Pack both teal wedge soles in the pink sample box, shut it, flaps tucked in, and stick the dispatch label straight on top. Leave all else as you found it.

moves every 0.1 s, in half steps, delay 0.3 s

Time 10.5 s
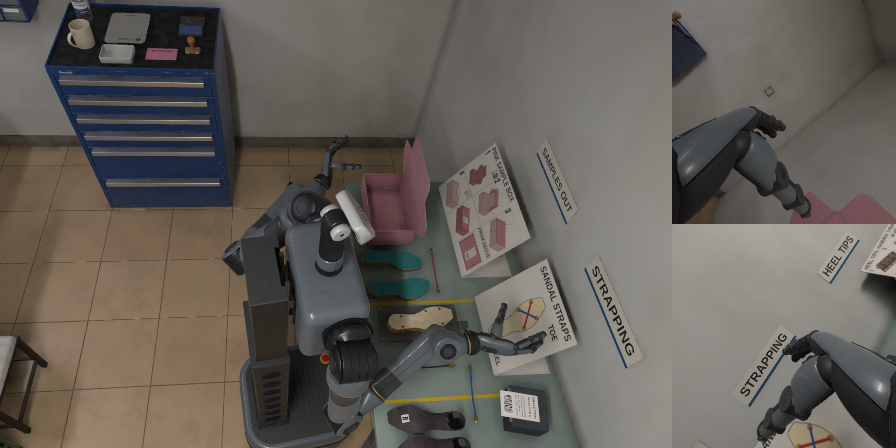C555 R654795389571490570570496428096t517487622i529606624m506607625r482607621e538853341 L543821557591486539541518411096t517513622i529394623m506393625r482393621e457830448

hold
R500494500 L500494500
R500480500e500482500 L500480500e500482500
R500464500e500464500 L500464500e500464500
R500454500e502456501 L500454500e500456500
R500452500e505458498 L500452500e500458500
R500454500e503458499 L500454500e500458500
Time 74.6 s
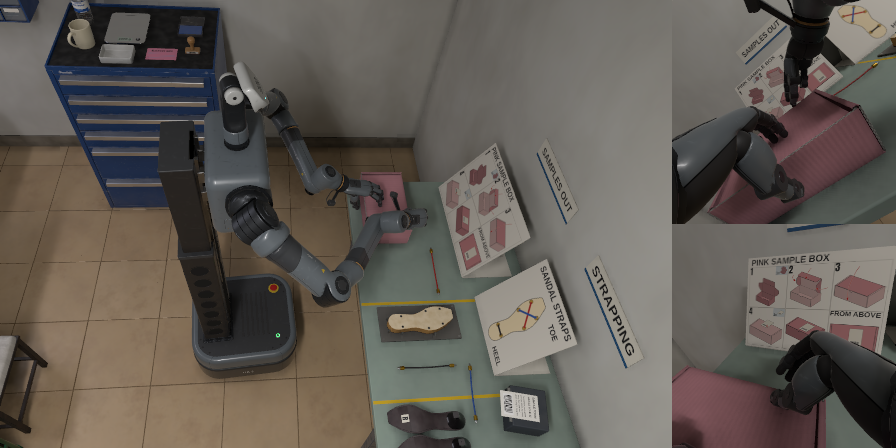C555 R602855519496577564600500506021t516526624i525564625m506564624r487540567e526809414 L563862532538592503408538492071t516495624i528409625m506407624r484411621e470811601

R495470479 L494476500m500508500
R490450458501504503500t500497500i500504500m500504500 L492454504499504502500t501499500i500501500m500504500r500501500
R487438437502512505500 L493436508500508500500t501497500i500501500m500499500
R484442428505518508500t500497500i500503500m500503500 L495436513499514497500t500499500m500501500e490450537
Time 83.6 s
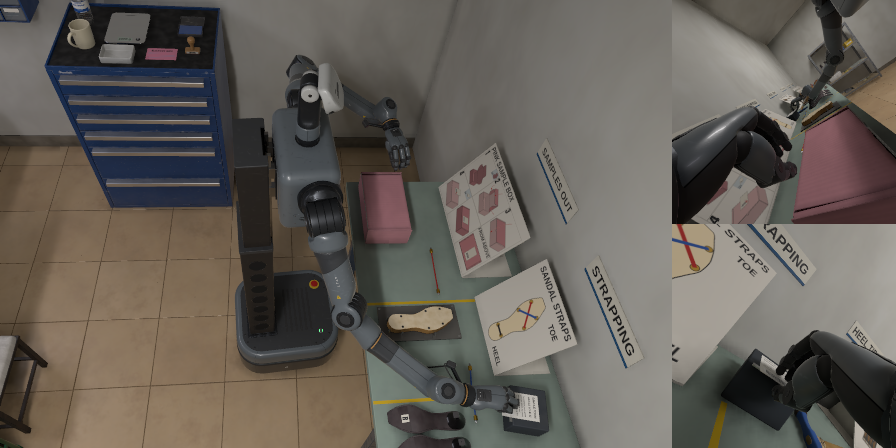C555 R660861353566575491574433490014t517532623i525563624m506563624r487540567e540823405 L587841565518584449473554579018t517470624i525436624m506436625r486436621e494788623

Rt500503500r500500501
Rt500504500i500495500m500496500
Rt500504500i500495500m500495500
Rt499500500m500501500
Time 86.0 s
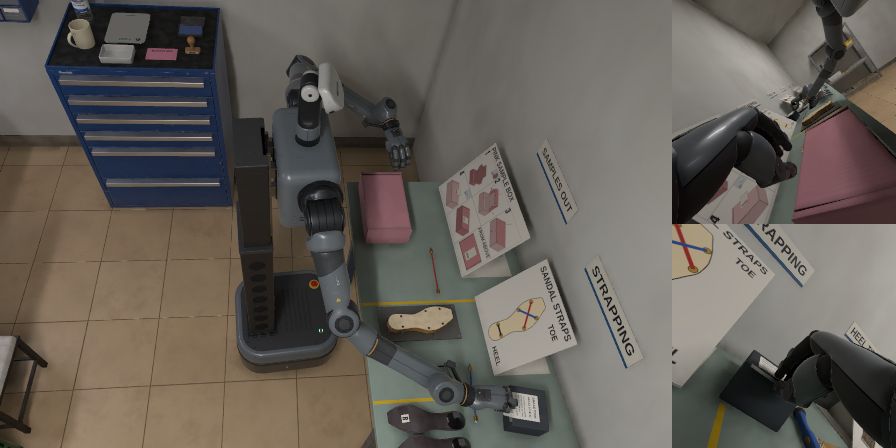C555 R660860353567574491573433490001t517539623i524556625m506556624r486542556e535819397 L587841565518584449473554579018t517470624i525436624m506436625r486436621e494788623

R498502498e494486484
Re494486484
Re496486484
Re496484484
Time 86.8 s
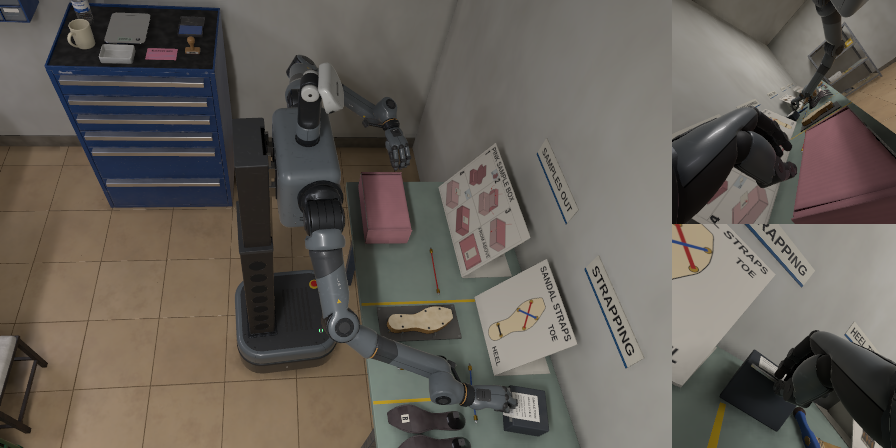C555 R660860354567574491573433490001t517539623i524556625m506557624r486542556e533813391 L587841565518584449473554579018t517470624i525436624m506436625r486436621e494788623

R484456500498502484500t499503499i500496498e468508500
R480442504498500482500i500497499e462510500
R472436506498498480500e452510502
R462436508498498480500e444510502
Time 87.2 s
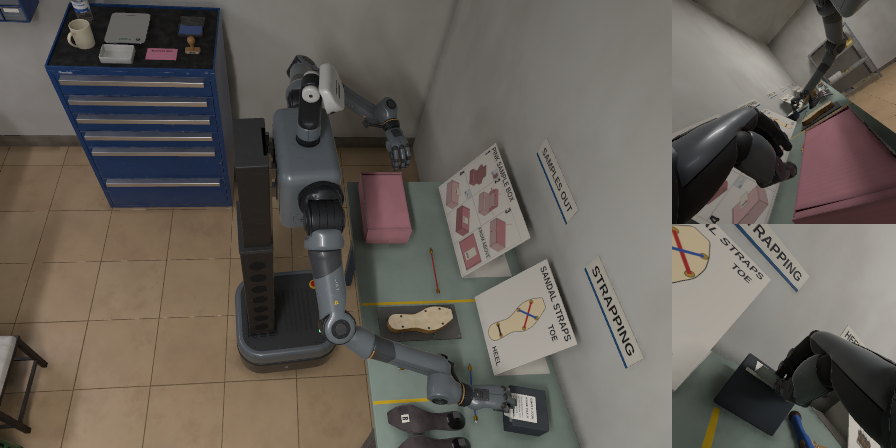C555 R658855353572569490568427491000t517540622i524554624m506554623r486542556e528813389 L587841564518584449473554579018t517470624i525436624m506436625r486436621e494788623

R442446518498498484500e426506504
R422462530500496486500t500503499m500499500e410502506
R408476538500494488500
R404484544500492490500
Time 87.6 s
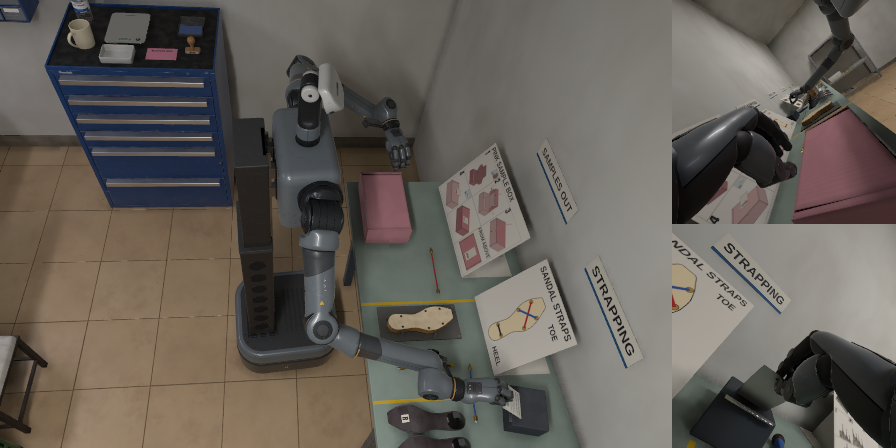C555 R651843355580559489559420492000t517540622i524554624m506554623r486542556e519815390 L587841565518584449473554579018t517470624i525436624m506436625r486436621e494789623

R410488556500492490500
R420492568500492490500m500498499
R434496582500492492500
R448496594500492492500
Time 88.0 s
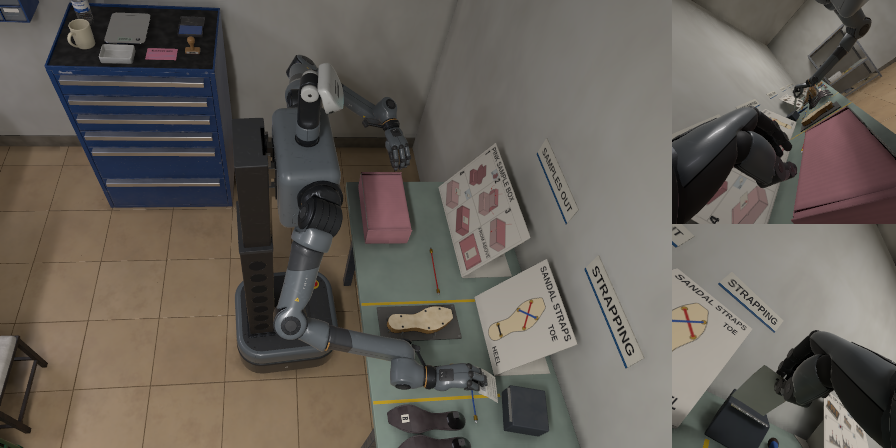C555 R629837366585552493552415496000t517540622i524554624m506554623r486542556e493814393 L587841565518584449473554579018t517470624i525436624m506436625r486436621e494788623

R464498602500492492500
R474500606502494492500
R478500610502494492500
R478498608500494492500
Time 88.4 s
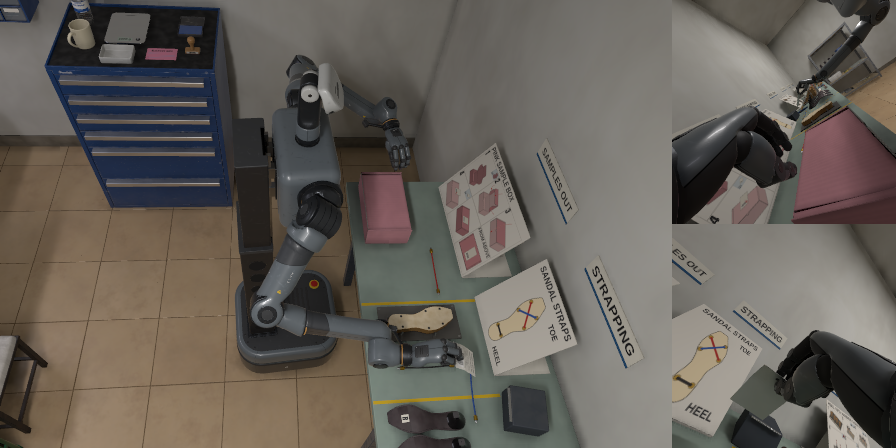C555 R618836382588548496548412499000t517540622i524554624m506554623r486542556e482814400 L587841565518584449473554579018t517470624i525436624m506436625r486436621e494788623

R478498606500494492500e476508542
R478500606502494492500e478504540
R478500606500494492500e480504540
R478498606500494494500e482502538
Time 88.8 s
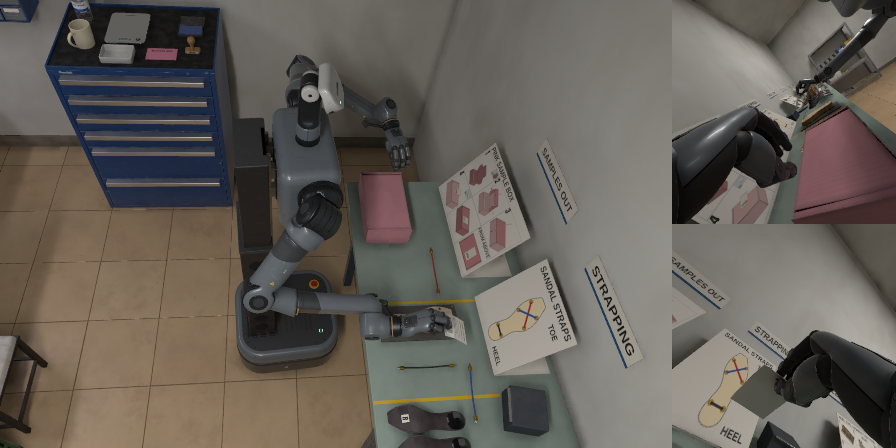C555 R613836406591543500543409500000t517540622i524554624m506554623r486542556e474818413 L587841565518584449473554579018t517470624i525436624m506436625r486436621e494788623

R476498606500494494500
R474500606500494494500e486496528
R472502604502496492500e486496522
R470502602502496492500
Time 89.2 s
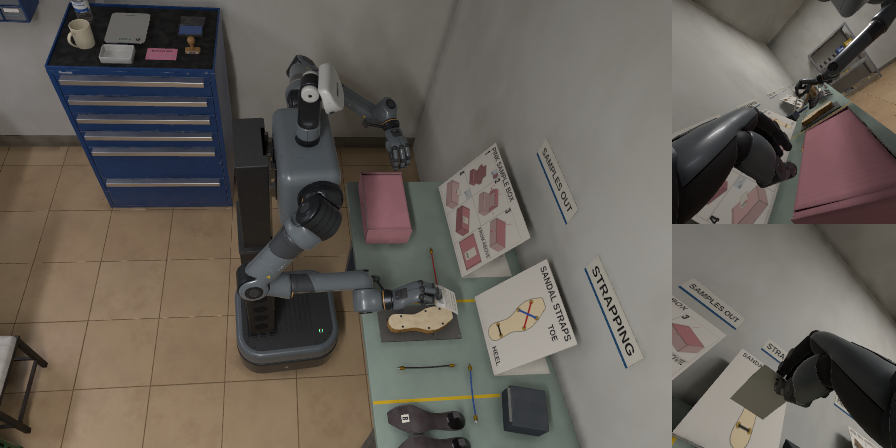C555 R608835429593538503538407501000t517540622i524554624m506554623r486542556e469819423 L587841565518584449473554579018t517470624i525436624m506436625r486436621e494789623

R468502604500496494500e490496514
R464504604500496494500e498496494
R462504602500496494500e502498488
R460506598500496496500e504502500
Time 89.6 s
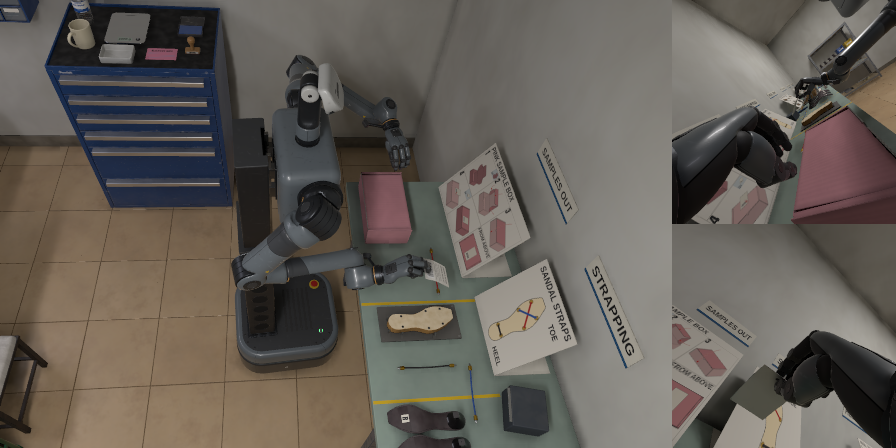C555 R601835455594532505532405502000t517540622i524554624m506554623r486542556e465818431 L587841565518584449473554579018t517470624i525436624m506436625r486436621e494789623

R458508600500498496500e508508500
R456506600500498494500e514512502
R454506598500498494500e520518500
R454506598502498494500e528524500
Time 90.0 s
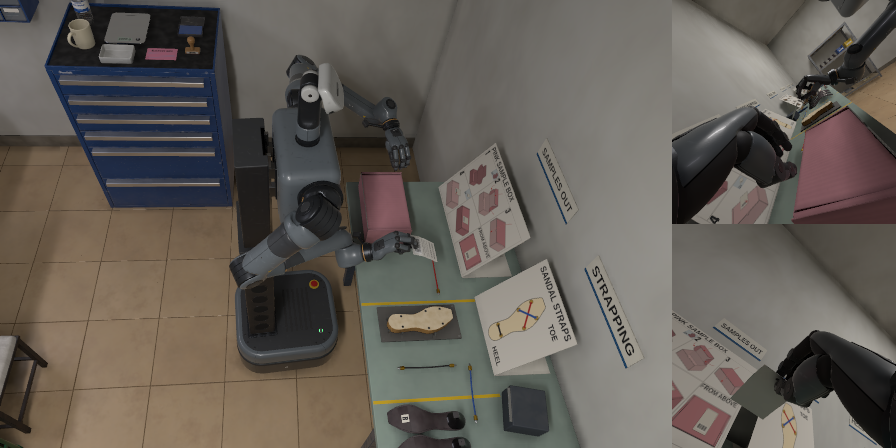C555 R593836475595529506529404502000t517540622i524554624m506554623r486542556e465818431 L587841565518584449473554579018t517470624i525436624m506436625r486436621e494788623

R456506598502498496500e534528506
R456506598500498496500e540530512
R456508598500498494500e534528528
R456508598500498494500e528524546
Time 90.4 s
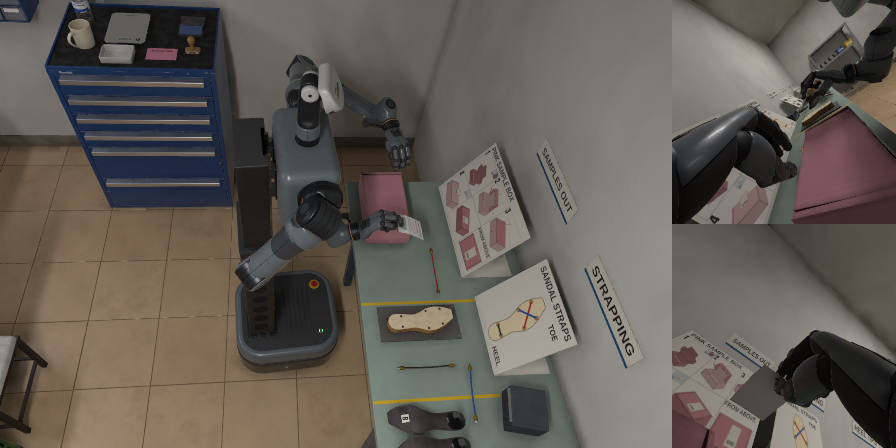C555 R583837497597525506525403501000t517540622i524554624m506554623r486542556e469822432 L587841565518584449473554579018t517470624i525436624m506436625r486436621e494789623

R458514598500498494500i500497499e540528546
R462522596500500494500e546526552
R470524580500500496500e536518554
R480520562500498498500e532514542
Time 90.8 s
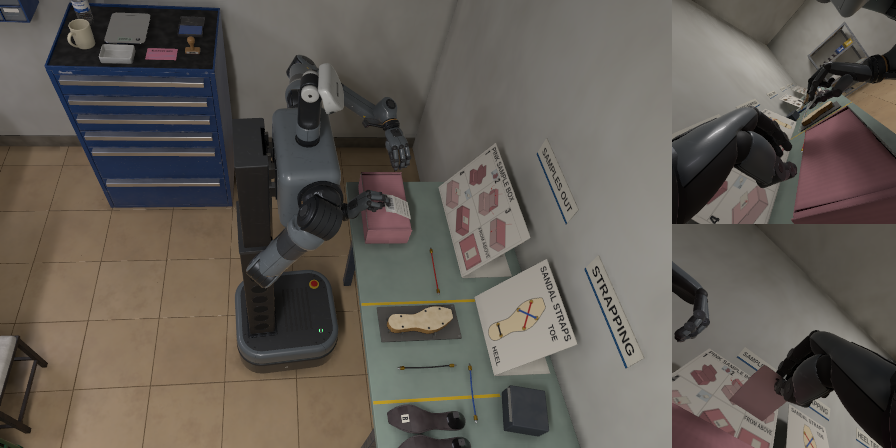C555 R572839521598520507520402502000t517540622i524554624m506554623r486542556e479830441 L587841565518584449473554579018t517470624i525436624m506436625r486436621e494789623

R488512534500498498500e524510520
hold
hold
hold
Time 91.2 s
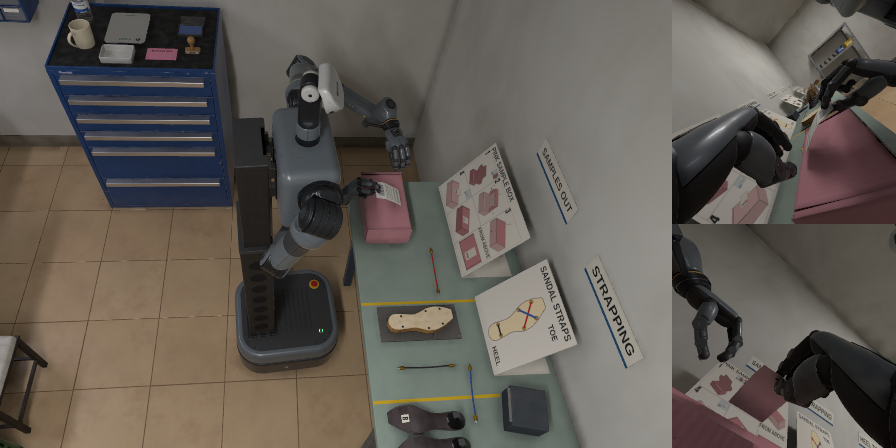C555 R568843535598517507517402502000t517540622i524553624m506554623r486542556e485833449 L587841565518584449473554579018t517470624i525436624m506436625r486436621e494788623

hold
hold
R504512500500502500500
R508524498500504502500e520506504 L500500496
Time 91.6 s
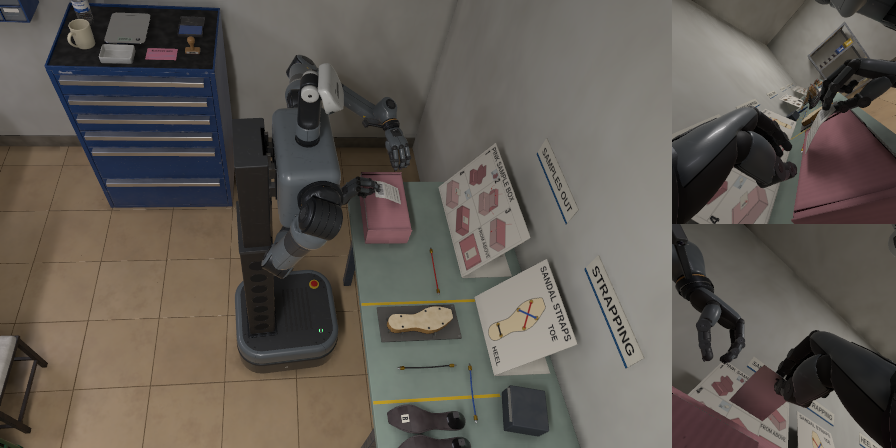C555 R567844535598517507517402502000t517540622i524553624m506554623r486542556e487833450 L587841565518584449473554579018t517470624i525436624m506436625r486436621e494788623

R506528500500502508500e522508498 L504504476
R502528500498500514500e504502496 L508510450
R498526498498500524500e482494496 L512514428
R496520498498500532500e474490492 L512514416
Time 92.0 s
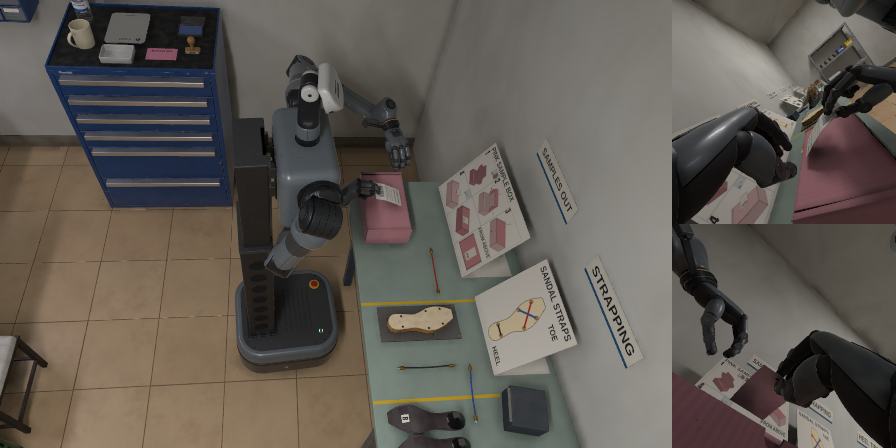C555 R569848535598520505520402501000t517540622i524553624m506554623r486542556e490834450 L587842563518584449473554579018t517470624i525436624m506436625r486436621e495789623

R496514498498500530500e482494488 L512516414500500500500
R496510498498500526500e492498488 L512520420
R498504500498500516500e496500492 L508524436
L504530458
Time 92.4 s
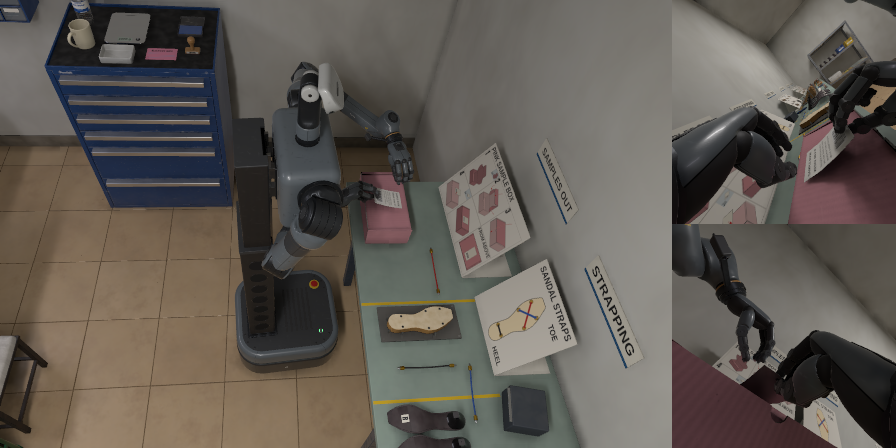C555 R568853535592539505539408503000t517540622i524553624m506554623r486542556e486833448 L590845546518584449473554579018t517470624i525436624m506436625r486436621e500796621

L500532478
L498534490
R500500500 L500534496
L500530498
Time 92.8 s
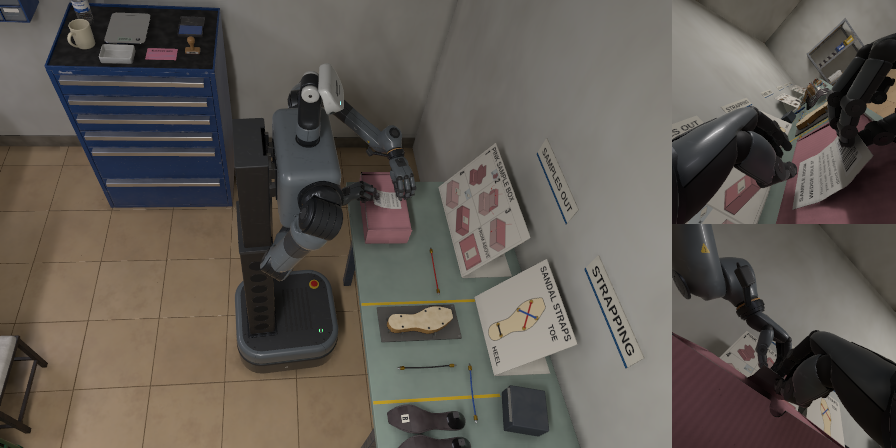C555 R567854535589545504545411503000t517540622i524553624m506554623r486542556e485833447 L591852535518584449473554579018t517470624i525436624m506436625r486436621e505802617

L500524500t499504500
Rm500499500 L500516498t498509501
L500496496t498513503
L498478496t498515503
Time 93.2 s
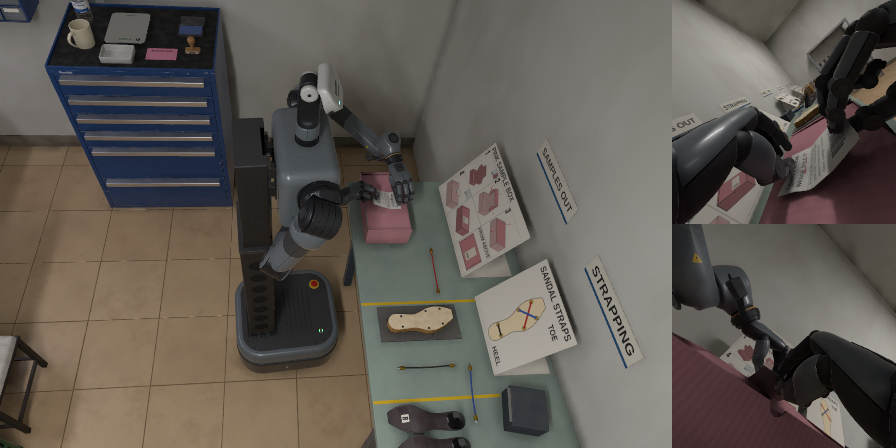C555 R567854535589545504545411504000t517540622i524553624m506554623r486542556e486833447 L591856535518584448473555579009t518461621i525436624m506436625r486436621e505805616

L490470498t499514503
L478472500t500506501
Re506502496 L462486500t500498500
R500500500 L456502498t500495499
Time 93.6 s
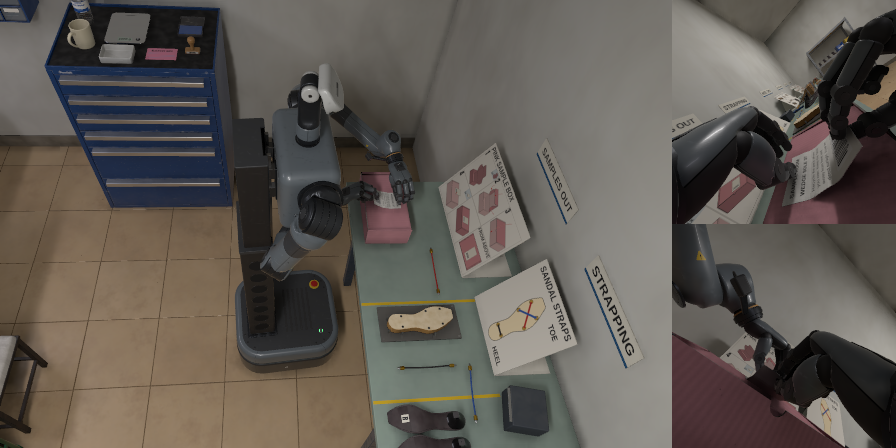C555 R568854535589545504545411503000t517540622i524553624m506554624r486542556e485833447 L590852534518584449473554579022t516474624i525436624m506436625r486436621e504803617

R502502500500500502500e508502496 L470518496
Rm500498499 L488528498t501497500
R504502500500500502500 L498534500
R504504500 L500534500
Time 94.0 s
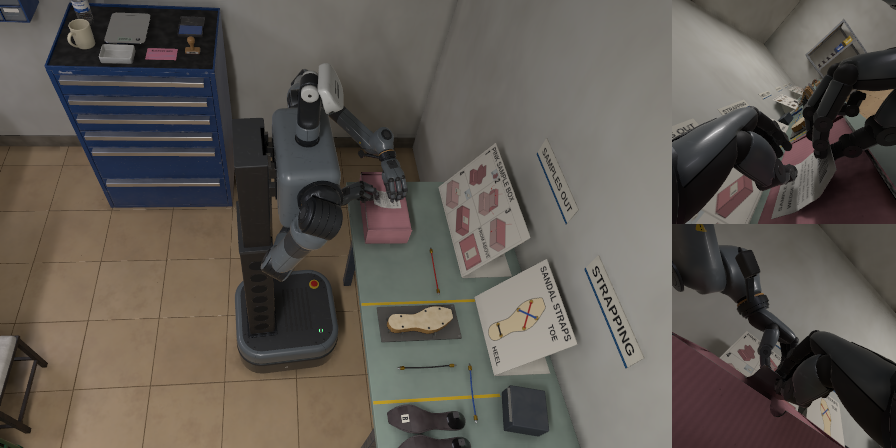C555 R567854535589545504545411503000t517540622i524553624m506554624r486542556e486833447 L583852534518584449473554579020t516473624i525436624m506436625r486436621e499800619

R500500500500500502500 L498526498
R500500500t501504499 Lt499511503
Lt499515504
Lt499517504
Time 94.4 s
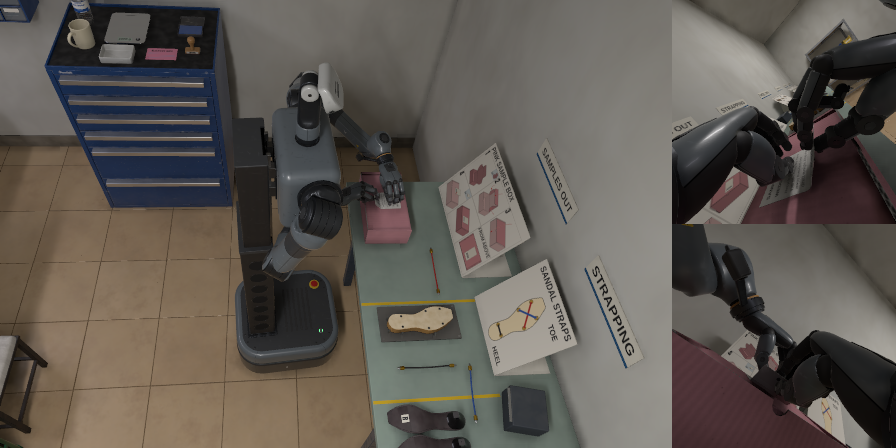C555 R568855535588547504546412504000t516539623i524553624m506554624r486542556e487833447 L582856535518584448473555579008t518460621i525436624m506436625r486436621e498803617

R502498500t501503499i500499499m500499499 Lt499519504
R504494500t500501500i500499500m500499500 Lt499521504
R506490500t500499500i500501500m500501500 Lt499523505
R506488500t500499500i500501500m500502500 Lt499525505
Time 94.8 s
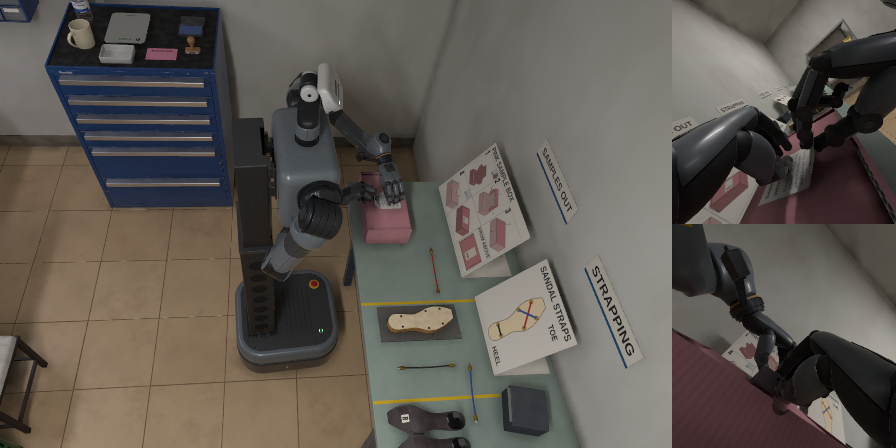C555 R568855535588547504547412504000t516539623i524553624m506554624r486542556e487833447 L582856535518584448473555579008t517460621i525436624m506436625r486436621e498803617

R506486500t500501499i500501500m500501500 Lt499526505
R506482498t500502499 Lt499528504
R506476498t500500499i500504500m500503500 Lt499529504
R504470500i500504500m500504500 Lt499530504
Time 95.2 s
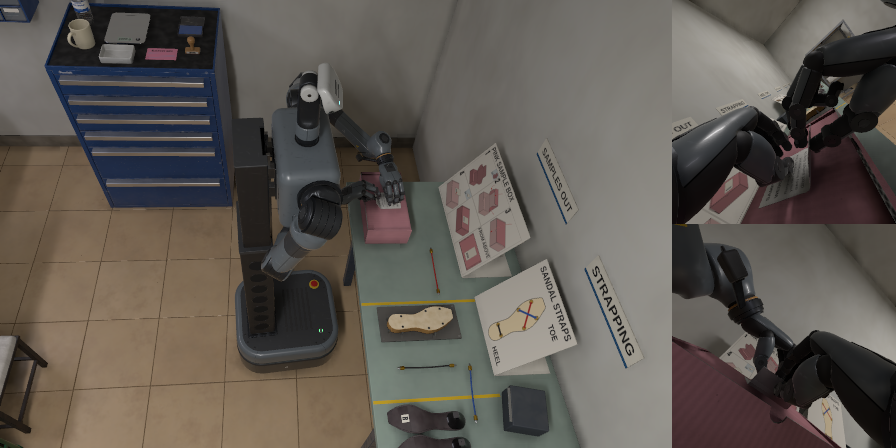C555 R569853535588547504547412504004t516534624i524554624m506555624r486542556e486833447 L582856534518584448473555579010t517463621i525436624m506436625r486436621e498803617

R502464500t500505497 Lt499531503
R498460498t500510496 Lt498533503
R496460500t500516496i500501500 Lt496533503
R494456502t501524495 Lt494534503
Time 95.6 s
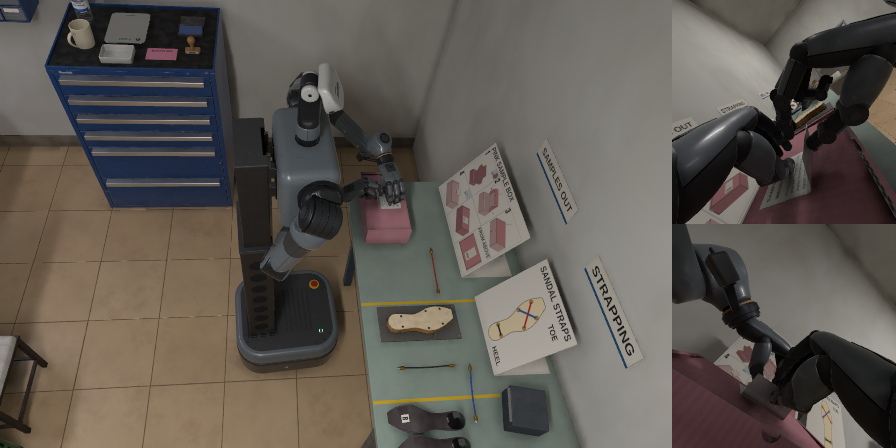C555 R570848535588547504547412504021t516521625i524558624m506559624r486542556e485832447 L582855534518583448473555579012t520464622i525436624m506436625r486436621e498803617

R496466500t502518495 Lt495534502
R498478502t502515496
Rt502517495 Lt495533501
Rt502518495 Lt494534501
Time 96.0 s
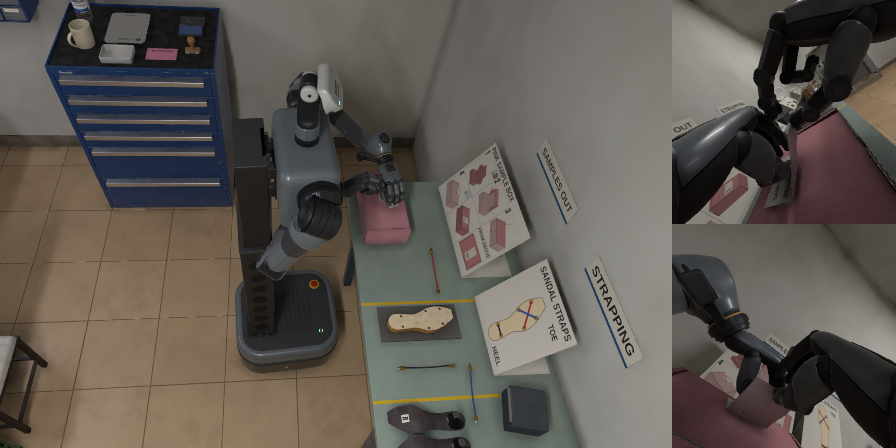C555 R570841534588547504547412504014t515528623i525558624m506559624r486542556e483831447 L582855534518583448473555579015t519467623i525436624m506436625r486436621e498802617

Rt503518495
Rt503518494 Lt494534501
R496490502t503518494 L500526504
R496488500t501502499i500502500m500502500r500499502 Lt494535501
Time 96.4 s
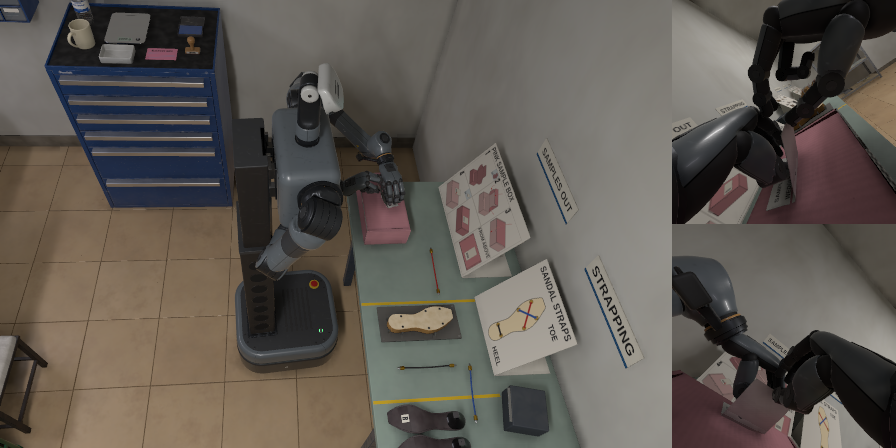C555 R570840534588547504547412504013t515530623i525558624m506559624r486542556e482831447 L582855534518584448473555579015t518468623i525436624m506436625r486436621e498802617

R502490500t499490504r500499505e506504494
R504490502t499487505i500503501m500502501r500498506e514508494 Lt495535500
R506492504r500498506e512506496
Rm500501501r500499505
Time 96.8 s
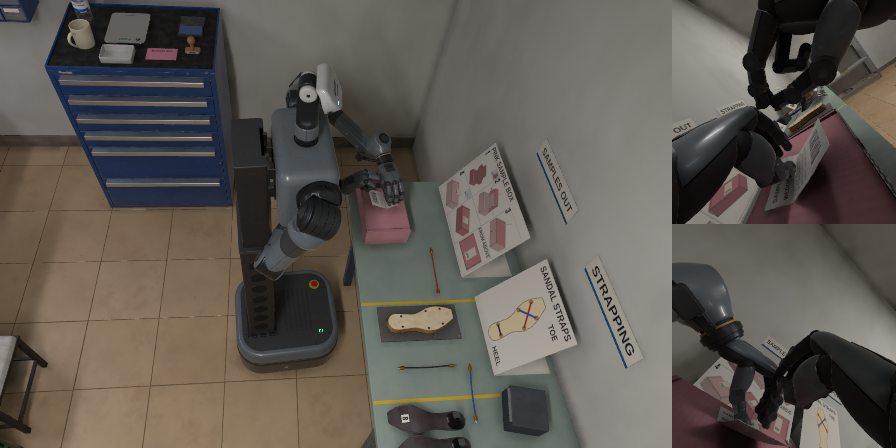C555 R569837534588547504547412503000t517543619i525559624m506560624r487542557e482831447 L582855533518583448473555579015t517468623i525436624m506436625r486436621e498803617

Rr500500504 Lt496533501
Rt500499500 Lt496532502
hold
hold
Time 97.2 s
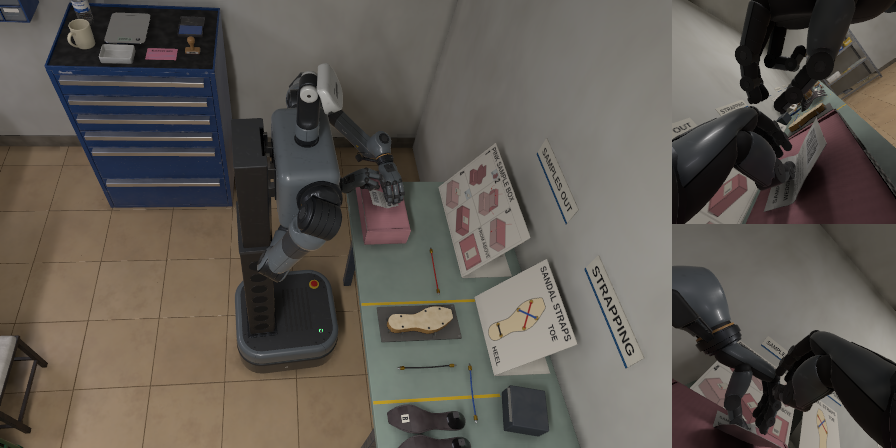C555 R569836534588547504547412504013t517533623i525562625m506562625r487540565e484832446 L582855533518583448473555579016t517468622i525436624m506436625r486436621e498803617

Lt496533502
R506502504
hold
R506502502
hold
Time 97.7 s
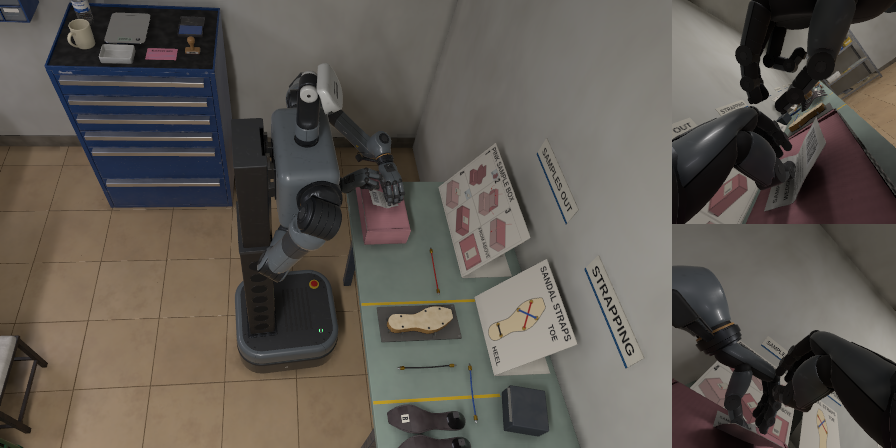C555 R569836535588547504547412504014t516532623i525562625m506562625r487540566e484832446 L582855533518583448473555579016t517468622i525436624m506436625r486436621e498803617

hold
R502526502500498506500
R500550500500496514500
R498560500500494516500
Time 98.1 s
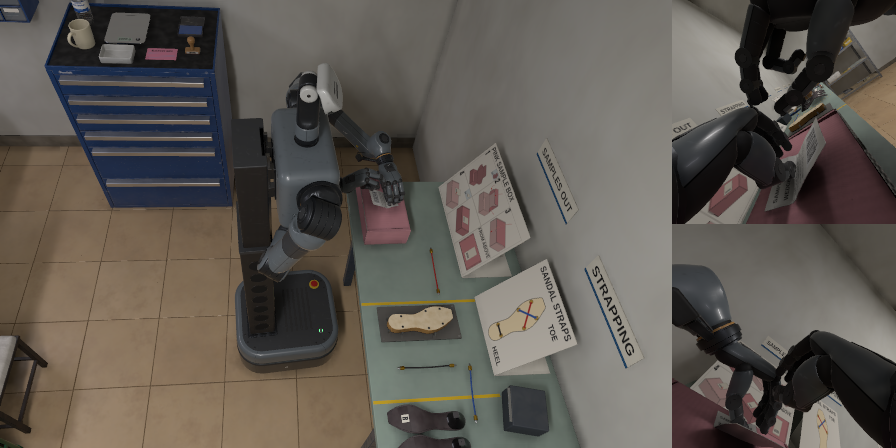C555 R569836535588547504547412504014t516532623i525562625m506562625r487540566e484832446 L582855533518583448473555579016t517468622i525436624m506436625r486436621e498803617

R498562498500494514500
R500556500500496510500
R502546502
R504540502
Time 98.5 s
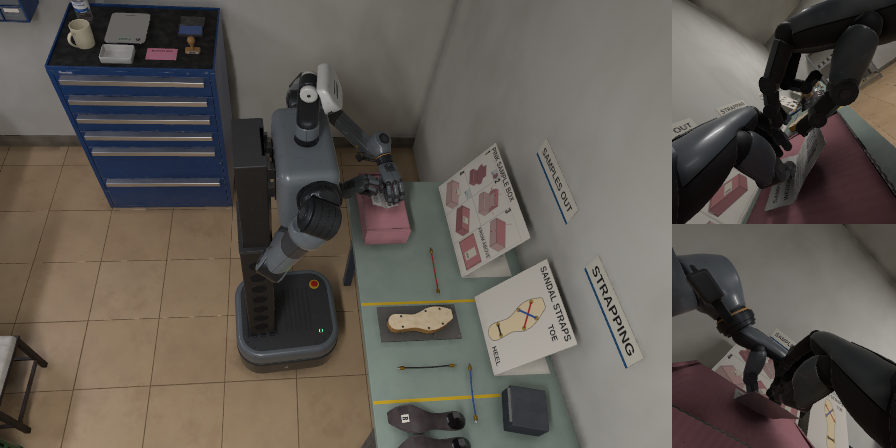C555 R568847534584554507554416505014t516532623i525562625m506562625r487540566e483831445 L582855533518583448473555579016t517468622i525436624m506436625r486436621e498803617

R504536502498500502500
R510528502t500493503 Lt497533501
Rt500487504
Rt500486504
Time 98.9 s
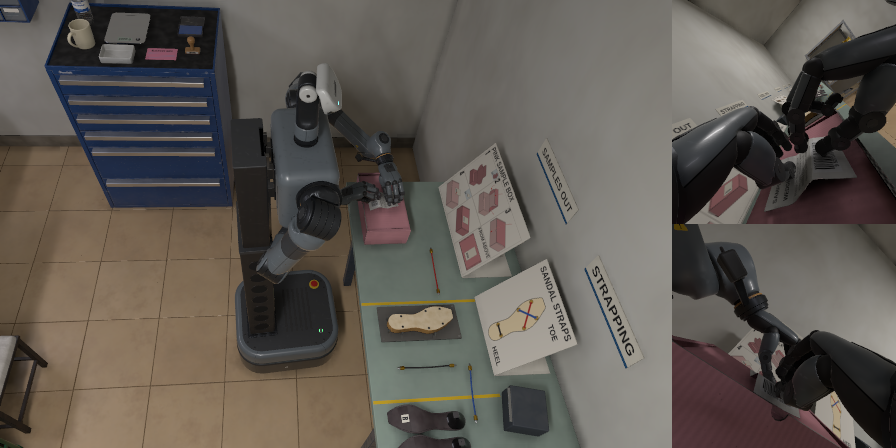C555 R567856534582557508556418505004t517542620i525562625m506562625r487540566e484832445 L581855533518583448473555579016t516469623i525436624m506436625r486436621e498803617

Rt500485504
Rt500483504 Lt497533502
R506498502t499482504 L502514506
R506478502t499481503e498500494 L502494506
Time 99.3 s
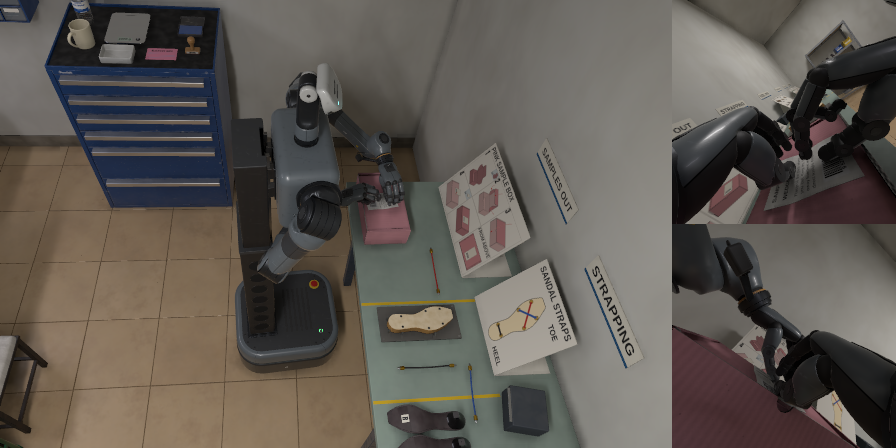C555 R568857534582557508557418505006t518539622i525562625m506562625r487540566e484832445 L582855533518583448473555579016t517468622i525436624m506436625r486436621e498803617

R506458500t498482502m500501500 L502472510t498531501
R506444496 L500456510
R518450476500496498500t499500499i500504500m500504500 L490454528498494500500t499515498i500497500m500496500r500497500
R544470446502492496500t500507499 L476460560496486498500t501486500
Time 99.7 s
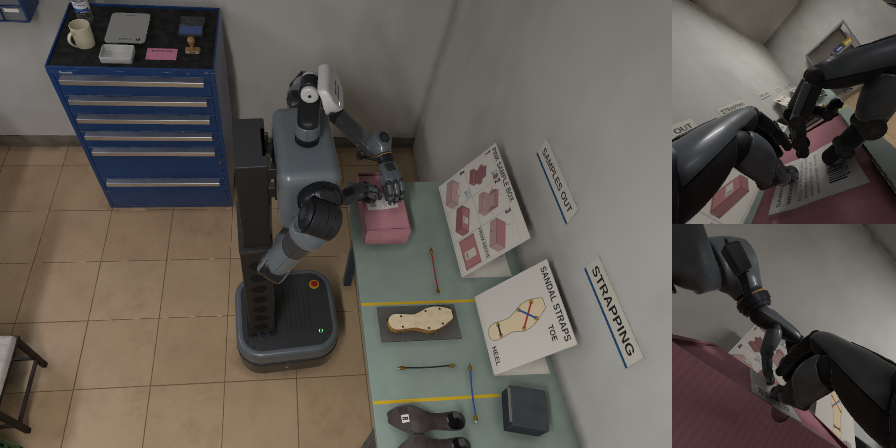C555 R569852534581558508557418506023t517523625i525562625m506562625r487540566e483832444 L582852534518584449473554579035t516488625i525436624m506436625r486436621e498800619

R562486422502488494500t500505499i501506500m500505500 L464472584496482498500t502503500i500496500m500495500r499494500
R568494416502486492500t500501499i500505500m500505500 L460480592496480498500t502504499i500495500m500496500e406456496
R570496416502486492500t500498499i500505500m500505500 L460484596496480498500t501502499i501493500m500494500r499494500
R570494416502488494500t500496500i501505500m500506500e530492424 L460486598496480496500t500493499
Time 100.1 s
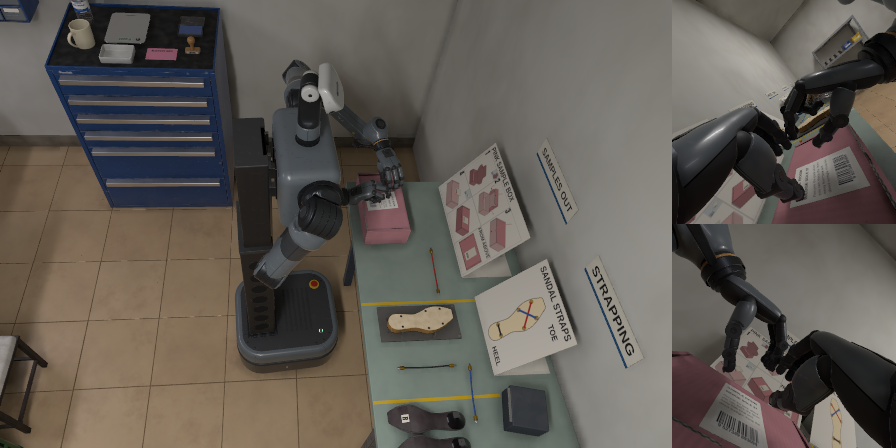C555 R577845524582556513555417509025t516525624i525566625m506566625r487540566e482831435 L577843546523583449466556576044t516493625i525433624m506432625r486432621e486790622

R570494414502488494500m500503500 L460484600496478496500t500489500i501493500m500493500r499494500
R570496414502488492500t500494500i501506500m500506500 L458484600496478498500t500488500
R566496418502488494500t500496500i500503500m500503500 L460484594496480498500t500494500i501495500m500494500r499494500
R560496426500490494500t500493500i501506500m500507500 L464486586496482498500
